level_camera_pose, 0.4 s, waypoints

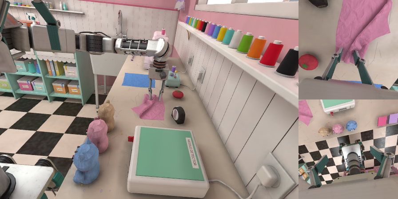R -229 120 328, 0 100 0, -3 0 -100, 144. L 74 430 739, 0 100 0, -100 0 4, 40. Camera 1296, 5 52 85, 100 -9 0
R443530332500600500497500400144 L518607435500600500400500504040

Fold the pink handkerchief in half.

L520607441500600500400500503040
